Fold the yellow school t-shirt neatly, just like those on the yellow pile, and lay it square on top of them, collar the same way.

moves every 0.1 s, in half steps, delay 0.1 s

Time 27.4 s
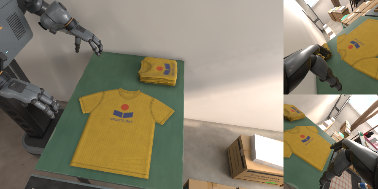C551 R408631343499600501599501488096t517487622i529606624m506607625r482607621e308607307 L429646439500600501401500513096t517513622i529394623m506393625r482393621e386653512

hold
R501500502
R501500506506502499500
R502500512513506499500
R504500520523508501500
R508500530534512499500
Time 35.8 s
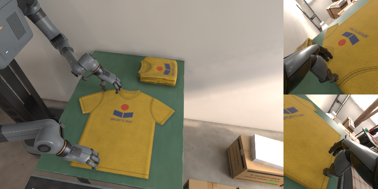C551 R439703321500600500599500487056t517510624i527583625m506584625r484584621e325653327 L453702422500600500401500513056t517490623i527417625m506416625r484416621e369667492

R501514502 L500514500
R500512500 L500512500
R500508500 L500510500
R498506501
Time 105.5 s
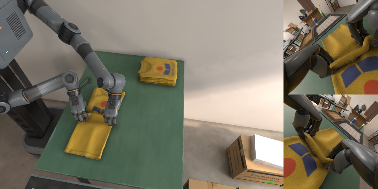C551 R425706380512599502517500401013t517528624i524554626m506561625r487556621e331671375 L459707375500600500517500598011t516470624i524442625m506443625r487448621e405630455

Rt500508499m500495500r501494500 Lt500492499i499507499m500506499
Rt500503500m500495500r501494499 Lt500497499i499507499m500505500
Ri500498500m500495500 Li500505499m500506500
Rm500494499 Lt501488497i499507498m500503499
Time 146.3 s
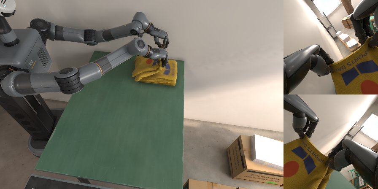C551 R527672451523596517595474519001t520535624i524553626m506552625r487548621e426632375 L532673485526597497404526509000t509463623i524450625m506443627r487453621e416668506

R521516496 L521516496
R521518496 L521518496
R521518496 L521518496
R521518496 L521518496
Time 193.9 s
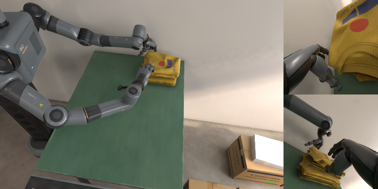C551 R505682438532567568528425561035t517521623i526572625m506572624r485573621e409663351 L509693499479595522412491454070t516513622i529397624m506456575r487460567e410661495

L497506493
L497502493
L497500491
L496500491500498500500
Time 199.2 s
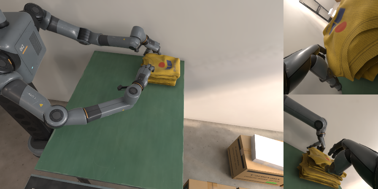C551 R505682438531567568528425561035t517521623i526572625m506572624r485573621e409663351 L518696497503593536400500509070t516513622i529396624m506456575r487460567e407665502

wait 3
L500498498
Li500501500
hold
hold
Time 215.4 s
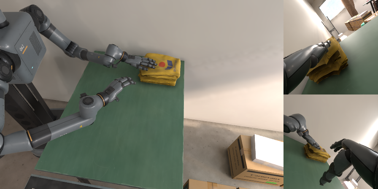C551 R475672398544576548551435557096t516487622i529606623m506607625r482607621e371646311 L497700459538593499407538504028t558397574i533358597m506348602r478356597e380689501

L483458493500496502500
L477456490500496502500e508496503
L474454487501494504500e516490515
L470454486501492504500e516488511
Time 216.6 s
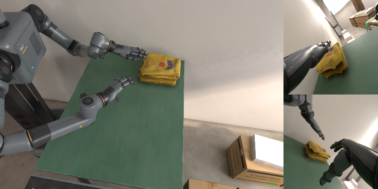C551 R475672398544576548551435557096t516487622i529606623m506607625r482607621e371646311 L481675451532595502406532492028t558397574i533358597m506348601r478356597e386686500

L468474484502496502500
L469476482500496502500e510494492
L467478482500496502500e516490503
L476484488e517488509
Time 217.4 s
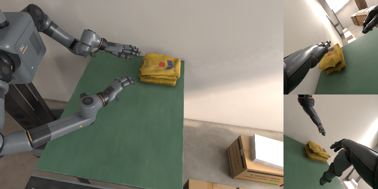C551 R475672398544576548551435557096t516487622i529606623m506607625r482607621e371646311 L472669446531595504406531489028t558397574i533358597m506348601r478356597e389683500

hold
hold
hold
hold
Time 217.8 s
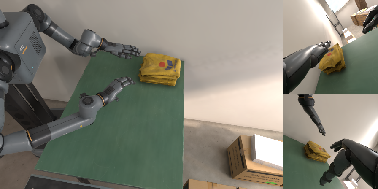C551 R475672398544576548551435557096t516487622i529606623m506607625r482607621e371646311 L472669446531595504406531489028t558397574i533358597m506348601r478356597e389683500

hold
hold
hold
hold
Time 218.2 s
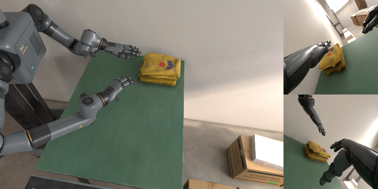C551 R475672398544576548551435557096t516487622i529606623m506607625r482607621e371646311 L472669446531595504406531489028t558397574i533358597m506348601r478356597e389683500

done
